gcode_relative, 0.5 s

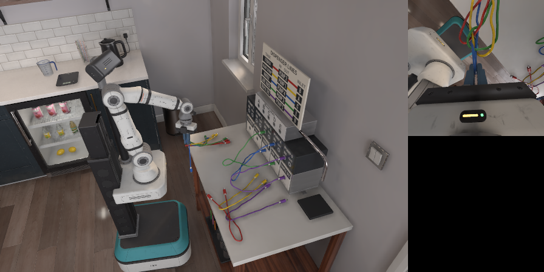R 323 27 949, -7 -13 -99, 88 -47 0, 5. Base. Camera 333 -1244 1997, 6 78 -63, 99 -12 -6

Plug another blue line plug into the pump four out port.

G91 G1 X-2.3 Y28.7 Z88.0 A3.7 B-1.9 C5.9 S0.2
